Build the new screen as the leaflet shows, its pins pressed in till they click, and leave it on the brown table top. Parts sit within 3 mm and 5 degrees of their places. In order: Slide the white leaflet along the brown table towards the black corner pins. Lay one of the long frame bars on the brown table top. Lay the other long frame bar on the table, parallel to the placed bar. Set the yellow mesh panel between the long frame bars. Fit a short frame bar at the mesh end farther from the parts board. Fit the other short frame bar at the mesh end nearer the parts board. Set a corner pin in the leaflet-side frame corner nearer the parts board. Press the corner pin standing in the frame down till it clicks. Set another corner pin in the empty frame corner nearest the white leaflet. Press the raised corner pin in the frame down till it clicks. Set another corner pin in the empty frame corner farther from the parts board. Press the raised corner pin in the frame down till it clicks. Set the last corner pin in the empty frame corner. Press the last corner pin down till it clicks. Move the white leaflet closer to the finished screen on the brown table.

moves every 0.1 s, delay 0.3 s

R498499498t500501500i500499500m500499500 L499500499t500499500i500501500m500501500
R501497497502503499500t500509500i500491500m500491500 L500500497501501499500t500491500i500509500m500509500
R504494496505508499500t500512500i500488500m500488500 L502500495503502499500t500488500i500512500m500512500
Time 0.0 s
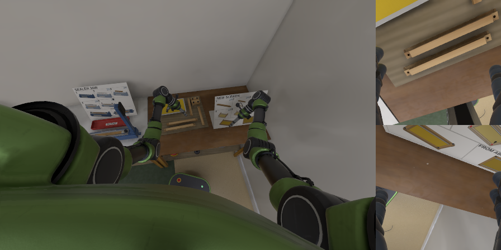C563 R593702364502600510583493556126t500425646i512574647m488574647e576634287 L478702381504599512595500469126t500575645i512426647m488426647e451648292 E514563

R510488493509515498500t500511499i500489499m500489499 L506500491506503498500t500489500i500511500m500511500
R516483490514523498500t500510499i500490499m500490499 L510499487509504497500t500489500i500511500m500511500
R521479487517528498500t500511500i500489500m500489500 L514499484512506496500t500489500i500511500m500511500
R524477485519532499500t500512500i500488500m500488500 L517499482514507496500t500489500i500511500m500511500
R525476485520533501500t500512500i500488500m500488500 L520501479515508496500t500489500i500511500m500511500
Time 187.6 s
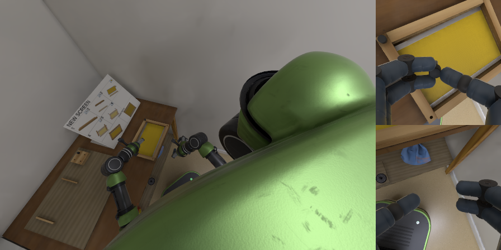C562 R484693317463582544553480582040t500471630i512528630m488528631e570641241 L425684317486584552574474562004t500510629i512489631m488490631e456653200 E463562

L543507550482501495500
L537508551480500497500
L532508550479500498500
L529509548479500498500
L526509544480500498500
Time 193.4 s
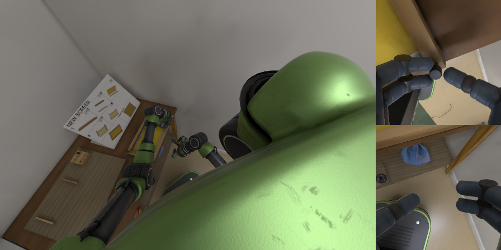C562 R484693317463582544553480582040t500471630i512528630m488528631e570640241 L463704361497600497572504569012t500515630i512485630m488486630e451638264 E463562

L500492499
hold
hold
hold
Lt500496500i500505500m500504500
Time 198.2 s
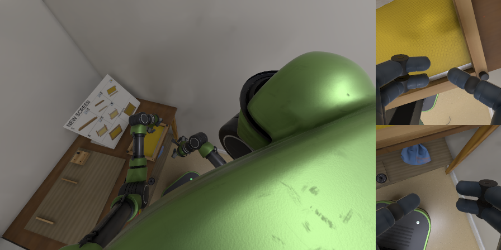C562 R484693317463582544553480582040t500471630i512528630m488528631e570640241 L442695348490599508567501574019t500519629i512483630m488483631e446648246 E463562

L446494465508495506500
L445494464508495506500
L444495464508495506500
L443495464509495506500
L443495464509495506500
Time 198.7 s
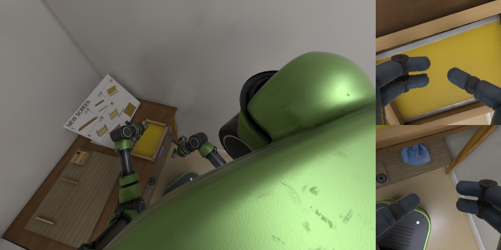C562 R484693317463582544553480582040t500471630i512528630m488528631e570640241 L419693335481597518562498578019t500519629i512483630m488482631e445652229 E463562

L443495464509494506500
L443496464508494505500
L443496465508493505500
L442496466508492505500
L442496466508492504500
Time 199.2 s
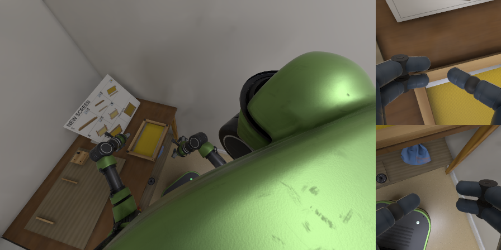C562 R484693317463582544553480582040t500471630i512528630m488528631e570640241 L395690320472592528556492582019t500519629i512483630m488482631e447654218 E463562

L442496466508491504500
L442497467508490503500
L441497468508488502500
L440498471507484499500
L438499476505481496500
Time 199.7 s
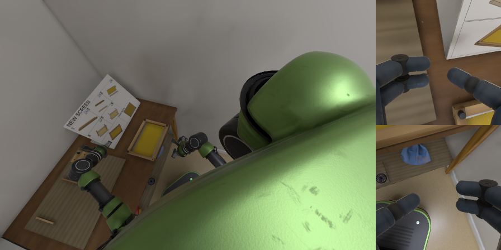C562 R484693317463582544553480582040t500471630i512528630m488528631e570640241 L370689305463586536548485586019t500519629i512483630m488482631e447654215 E463562

L438504487501477489500
L440507499497475483500
L446511513492475477500
L453513522488476474500
L461514529485479472500
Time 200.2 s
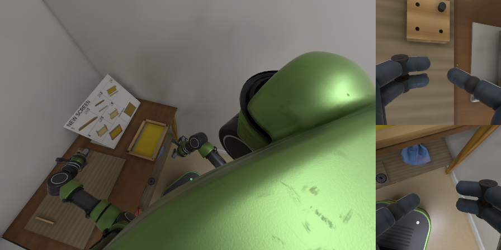C562 R484693317463582544553480582040t500471630i512528630m488528631e570640241 L344689294458584534526475593019t500519629i512483630m488482631e438653218 E463562

L468513530484481473500
L477510527486485478500
L485506520489489484500
L493503512493494491500
L497500505496497496500
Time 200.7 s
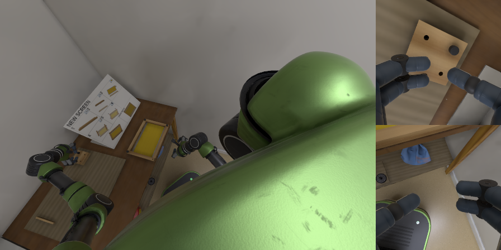C562 R484693317463582544553480582040t500471630i512528630m488528631e570640241 L325695302486599509486490598019t500519629i512483630m488483631e410641236 E463562

hold
hold
hold
hold
hold
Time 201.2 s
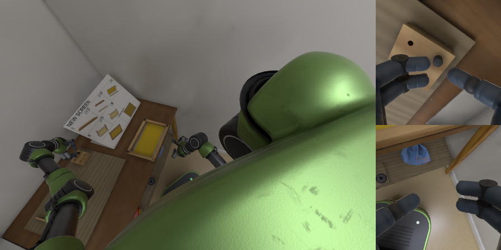C562 R484693317463582544553480582040t500471630i512528630m488528631e570640241 L321697307501600497476503597019t500519629i512483630m488483631e397630246 E463562

L502499500
hold
L502499500
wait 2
L501506501
L501512501
L501517501
L500517500
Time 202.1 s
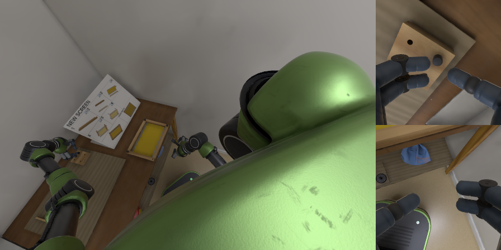C562 R484693317463582544553480582040t500471630i512528630m488528631e570640241 L321697307501600497476503597019t500519629i512483630m488483631e397630246 E463562

L500512500
hold
hold
L501500499
hold
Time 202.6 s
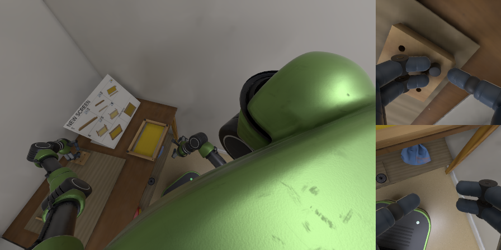C562 R484693317463582544553480582040t500471630i512528630m488528631e570640241 L321704308501600497476503597019t500519629i512483630m488483631e396628247 E463562

hold
Lt500495500i500505500m500506499
hold
Li500505500
Lt500496500i500505500m500505500
Lt500496500i500505500m500504500
Lt500496500i500505500m500505500
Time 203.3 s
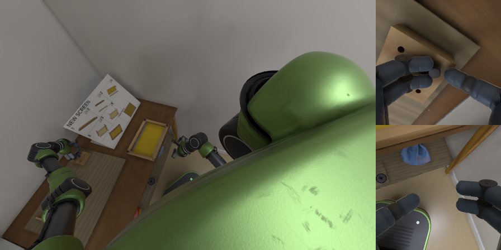C562 R484693317463582544553480582040t500471630i512528630m488528631e570640241 L321704308501600497476503597011t500515629i512487630m488487630e396628247 E463562

Lt500501500i500500499m500500499
Lt500499499i500502499m500501499
L501498500
L501494500t500498499i500502499
L501487500
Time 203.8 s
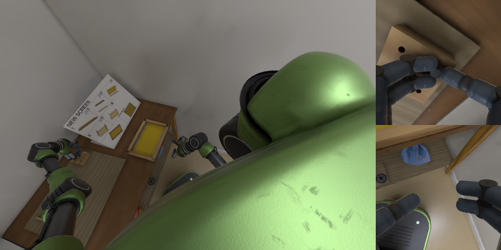C562 R484693317463582544553480582040t500471630i512528630m488528631e570640241 L321704308501600497476503597005t500512629i512490631m488490630e396628247 E463562

L501480500
L504475499503502502500t500498499
L508473497507505507500
L514477494512508513500
L520485492517511520500
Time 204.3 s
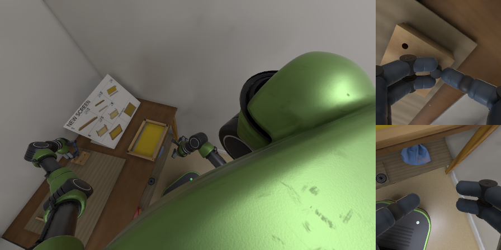C562 R484693317463582544553480582040t500471630i512528630m488528631e570640241 L321700308500600497476503597004t500512629i512490631m488490630e397629246 E463562

L525492491519514525500
L530497489520517529500
L536499487514520530500
L544501485506524529500
L553501485498526523500
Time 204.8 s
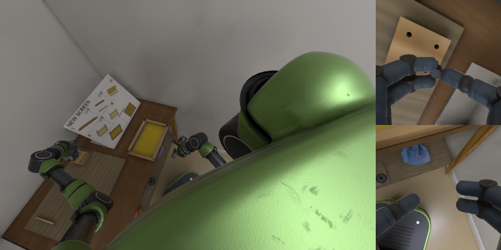C562 R484693317463582544553480582040t500471630i512528630m488528631e570640241 L327693306478596518492479598004t500512629i512490631m488490630e412643235 E463562

L561500486493528515500
L565499489491525505500
L568499492490518498500
L569499495490511493500
L570499497490506491500
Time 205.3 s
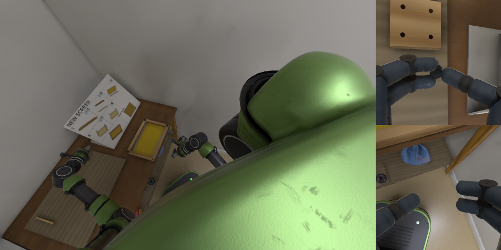C562 R484693317463582544553480582040t500471630i512528630m488528631e570640241 L347693301457584535534479592004t500512629i512490631m488490630e436653221 E463562

L570498498491504491500
L570498499491502491500
L569498499491501491500
L569499499491501491500
L568499499491500491500
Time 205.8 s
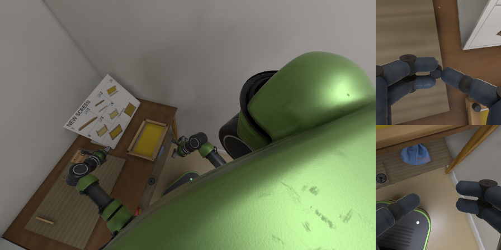C562 R484693317463582544553480582040t500471630i512528630m488528631e570640241 L376692299470591528546488588004t500512629i512490631m488490630e449654213 E463562

L568499499491500491500
L567499500491500491500
L565500500491500491500
L563500500491500491500
L560501499491500492500
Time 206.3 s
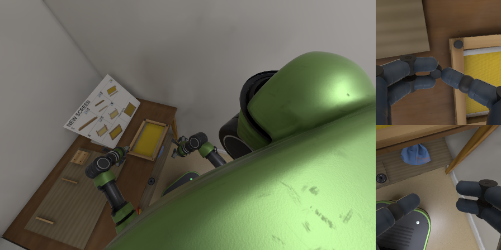C562 R484693317463582544553480582040t500471630i512528630m488528631e570640241 L405692299482597515545494589004t500512629i512490631m488490630e455654205 E463562

L558502499492500492500
L555503499493500493500
L547506500494499493500
L535511500495499495500
L522512500
